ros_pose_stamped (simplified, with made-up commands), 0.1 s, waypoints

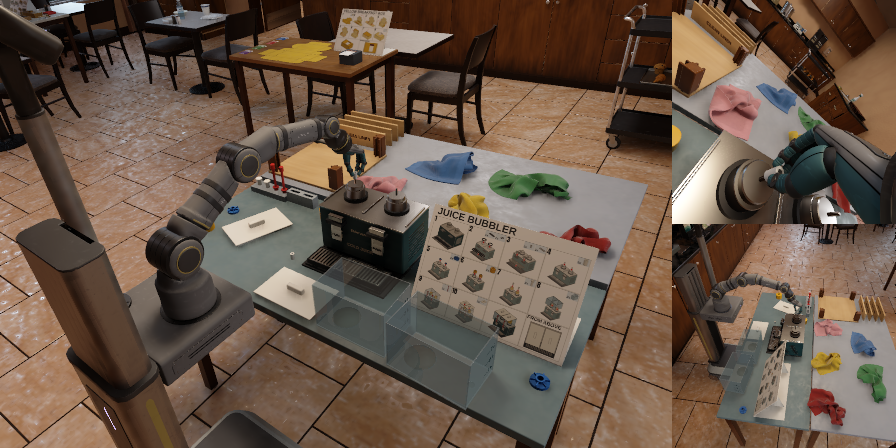R 701 -43 263, -1 -1 -100, 97 -25 -1, 7, tips 13 29 105, 18 49 105, 3 48 106. Base. Camera -411 -896 1005, 63 54 -55, 61 -79 -7
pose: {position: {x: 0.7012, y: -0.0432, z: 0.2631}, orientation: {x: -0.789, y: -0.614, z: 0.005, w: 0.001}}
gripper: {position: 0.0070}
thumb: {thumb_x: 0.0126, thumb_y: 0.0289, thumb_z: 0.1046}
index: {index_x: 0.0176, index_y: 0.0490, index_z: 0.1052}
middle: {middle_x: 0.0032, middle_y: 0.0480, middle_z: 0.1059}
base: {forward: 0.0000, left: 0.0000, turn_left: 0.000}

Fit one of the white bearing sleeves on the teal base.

pose: {position: {x: 0.7012, y: -0.0432, z: 0.2591}, orientation: {x: -0.789, y: -0.614, z: 0.006, w: -0.012}}
gripper: {position: 0.0000}
thumb: {thumb_x: 0.0121, thumb_y: 0.0330, thumb_z: 0.1036}
index: {index_x: 0.0178, index_y: 0.0466, index_z: 0.1040}
middle: {middle_x: 0.0038, middle_y: 0.0461, middle_z: 0.1047}
base: {forward: -0.0002, left: 0.0002, turn_left: 0.000}
